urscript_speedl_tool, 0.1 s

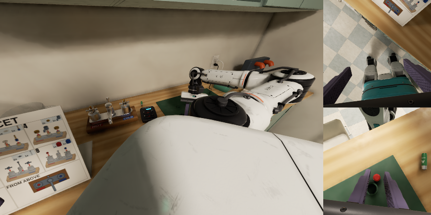R 154 443 408, -8 91 -40, -98 0 19, 33. L -231 166 -38, 0 100 0, 32 0 95, 128. Base. Head -71 39. Camera 490, 0 63 77, 100 0 0

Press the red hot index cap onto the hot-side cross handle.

speedl(in_tool([-0.023, 0.001, 0.052, 0.03, 0.00, 0.01]), a=5) # right
rq_move(189) # right
speedl(in_tool([0.000, 0.000, 0.000, 0.00, 0.00, 0.00]), a=5) # left
rq_move(0) # left
set_base([0.000, 0.000, 0.00])
set_head([0.00, 0.00])
